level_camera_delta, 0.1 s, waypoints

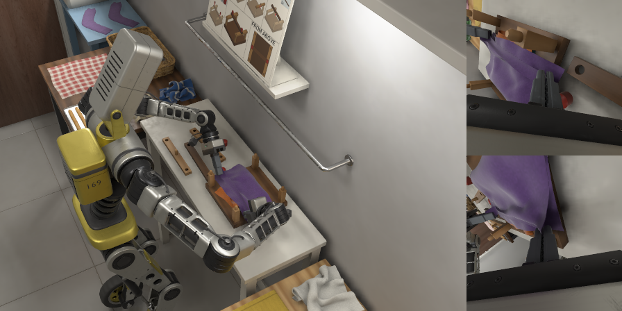R 69 1437 1164, -43 70 57, 26 70 -67, 2. L -33 1438 1371, 26 70 -66, -43 70 58, 2. Base. Camera 1485, 1 70 71, 100 -1 0

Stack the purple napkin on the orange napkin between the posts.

R500500500500500500512 L500498500499500501512 B500500500
